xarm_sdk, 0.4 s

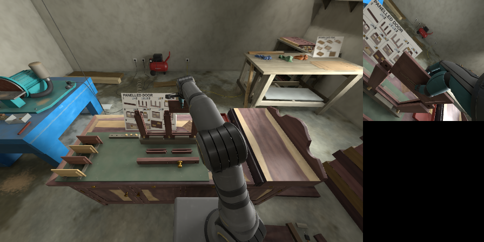R 587 156 364, 0 0 -100, 100 1 0, 11, tips 14 30 104, 19 53 104, 4 53 102. Base. Head 0 45. Camera 22 160 806, 71 0 -71, 0 -100 0
arm.set_servo_cartesian([586.6, 156.3, 364.1, 179.8, 0.1, 90.3])
arm.set_gripper_position(116)
arm.move_thumb(14.1, 29.6, 104.2)
arm.move_index(19.2, 53.2, 103.9)
arm.move_middle(3.8, 53.2, 102.3)
base.move(0.0, 0.0, 0.0)
head.move(0.1, 45.0)

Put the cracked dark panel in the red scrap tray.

arm.set_servo_cartesian([517.3, 107.8, 343.0, 176.2, 1.7, 90.1])
arm.set_gripper_position(0)
arm.move_thumb(14.8, 44.3, 99.0)
arm.move_index(17.9, 46.4, 101.2)
arm.move_middle(3.3, 47.1, 99.0)
